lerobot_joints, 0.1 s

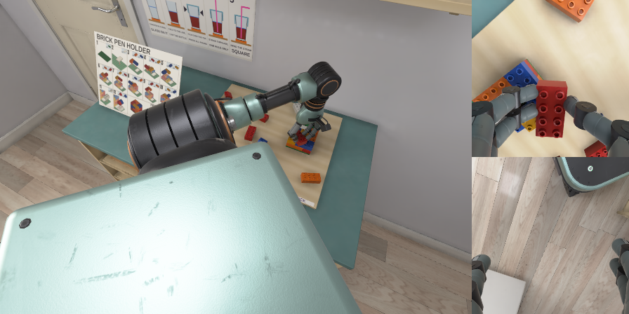R joints -27 19 100 17 -72 -67, 249 -332 654, 0 0 -100, 34 94 0, 126, tips 0 -75 146, 12 74 147, -12 74 147. L joints 11 44 96 45 -105 10, 455 460 903, 0 0 -100, -100 -10 0, 25, tips 0 22 144, 12 -20 146, -12 -20 146. Torso joints 747. Base. Head 71 55. Camera 75 68 1498, 19 53 -82, 94 -33 0
{"right_j1.pos": -27.3, "right_j2.pos": 18.6, "right_j3.pos": 99.7, "right_j4.pos": 17.4, "right_j5.pos": -72.0, "right_j6.pos": -66.6, "right_grip.pos": 100, "right_thumb_x.pos": 0.0, "right_thumb_y.pos": -74.9, "right_thumb_z.pos": 145.6, "right_index_x.pos": 11.5, "right_index_y.pos": 73.7, "right_index_z.pos": 146.7, "right_middle_x.pos": -11.5, "right_middle_y.pos": 73.7, "right_middle_z.pos": 146.7, "left_j1.pos": 11.0, "left_j2.pos": 44.1, "left_j3.pos": 95.7, "left_j4.pos": 45.1, "left_j5.pos": -105.0, "left_j6.pos": 9.6, "left_grip.pos": 20, "left_thumb_x.pos": 0.0, "left_thumb_y.pos": 22.1, "left_thumb_z.pos": 144.3, "left_index_x.pos": 11.5, "left_index_y.pos": -20.0, "left_index_z.pos": 146.1, "left_middle_x.pos": -11.5, "left_middle_y.pos": -19.9, "left_middle_z.pos": 146.0, "t1.pos": 747.4, "forward.pos": 0.0, "left.pos": 0.0, "turn_left.pos": 0.0, "pan.pos": 70.8, "tilt.pos": 55.5}

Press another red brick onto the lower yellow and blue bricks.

{"right_j1.pos": -27.3, "right_j2.pos": 18.7, "right_j3.pos": 99.7, "right_j4.pos": 17.4, "right_j5.pos": -72.0, "right_j6.pos": -66.6, "right_grip.pos": 100, "right_thumb_x.pos": 0.0, "right_thumb_y.pos": -74.9, "right_thumb_z.pos": 145.6, "right_index_x.pos": 11.5, "right_index_y.pos": 73.6, "right_index_z.pos": 146.8, "right_middle_x.pos": -11.5, "right_middle_y.pos": 73.6, "right_middle_z.pos": 146.8, "left_j1.pos": 20.9, "left_j2.pos": 40.8, "left_j3.pos": 81.5, "left_j4.pos": 38.7, "left_j5.pos": -104.3, "left_j6.pos": 22.6, "left_grip.pos": 8, "left_thumb_x.pos": 0.0, "left_thumb_y.pos": -8.8, "left_thumb_z.pos": 129.2, "left_index_x.pos": 11.5, "left_index_y.pos": 4.8, "left_index_z.pos": 135.4, "left_middle_x.pos": -11.5, "left_middle_y.pos": 3.8, "left_middle_z.pos": 135.4, "t1.pos": 747.4, "forward.pos": 0.0, "left.pos": 0.0, "turn_left.pos": 0.0, "pan.pos": 70.8, "tilt.pos": 55.5}
